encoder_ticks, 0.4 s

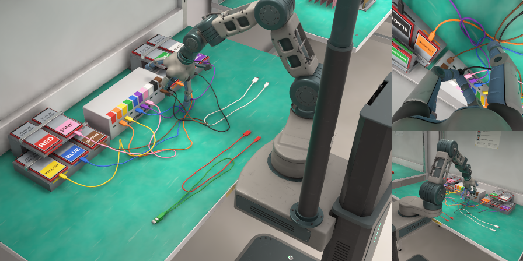R joints 75 -85 24 107 5 20 -83, 606 -98 113, 49 0 -87, 0 100 0, 0, tips 0 -8 156, 94 0 157, 0 8 156, -94 0 158. Torso joints 561. Base. Camera -368 1107 1201, 44 -62 -64, -82 -58 0
2896,1081,2316,3264,2108,2281,1108,0,0,-8,156,94,0,157,0,8,156,-94,0,158,561,0,0,2048

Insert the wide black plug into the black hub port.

2930,1046,2374,3270,2103,2228,1111,0,0,5,148,96,0,157,0,-13,142,-96,0,157,561,0,0,2048
